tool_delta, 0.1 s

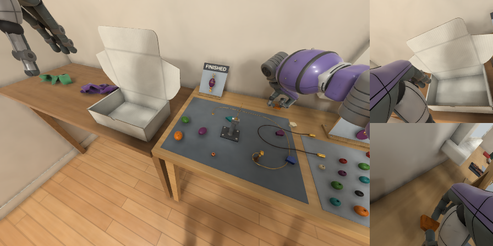R 437 370 465, 0 100 0, 99 0 -17, 10, tips 18 29 107, 18 63 108, 6 44 65, -10 41 57. L -253 78 258, 0 100 0, 14 0 -99, 96, tips 15 12 123, 21 -106 124, 4 -106 125, -13 -107 122. Base. Head -8 46. Camera 392, 0 71 70, 100 0 0

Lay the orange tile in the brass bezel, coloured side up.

R487486452500500500490t500506497i501494497m500500499r500500500 L500500500 B500500500
